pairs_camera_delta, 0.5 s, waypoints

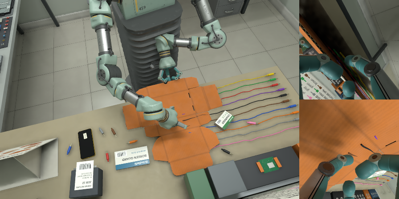R 133 117 950, 50 31 80, 74 -63 -22, 10, tips 0 0 147, 17 9 108, -17 9 108. L 119 -87 1091, 22 96 18, -10 -16 98, 9, tips 0 0 146, 17 -9 108, -16 -10 108. Base. Camera 944, -7 -49 -87

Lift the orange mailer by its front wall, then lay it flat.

R: position x=-24 y=-36 z=-5 rotation rx=+11.2 ry=+7.0 rz=+20.7 grip=+1 thumb thumb_x=+0 thumb_y=-1 thumb_z=+1 index index_x=+0 index_y=+1 index_z=+0 middle middle_x=+0 middle_y=+0 middle_z=+0 | L: position x=+0 y=+0 z=+0 thumb thumb_x=+0 thumb_y=-1 thumb_z=+0 index index_x=-1 index_y=+0 index_z=+0 middle middle_x=+0 middle_y=+0 middle_z=+1 | base forward=+0 left=+0 turn_left=+0.0
